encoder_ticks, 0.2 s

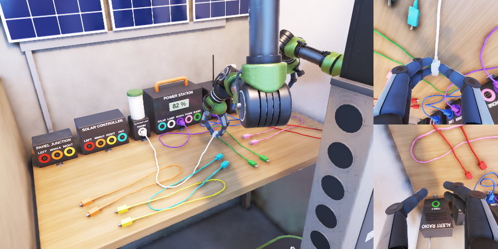R joints -9 -12 114 -41 -97 -84, 418 -244 134, 17 0 -99, 0 100 0, 31, tips 0 -24 145, 12 23 146, -12 23 147. L joints -25 -21 109 -35 -65 -112, 369 142 59, 4 -6 -100, 84 54 0, 10, tips 0 13 144, 12 -14 146, -12 -14 147. Torso joints 734. Base. Camera -452 679 584, 80 -40 -45, -47 -88 -4
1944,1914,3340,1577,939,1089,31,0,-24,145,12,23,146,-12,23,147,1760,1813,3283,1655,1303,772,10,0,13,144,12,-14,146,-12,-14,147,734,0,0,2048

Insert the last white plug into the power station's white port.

1944,1914,3340,1577,940,1089,31,0,-25,145,12,23,147,-12,23,147,1843,1863,3273,1675,1270,737,0,0,-24,118,12,20,127,-12,21,126,734,0,0,2048
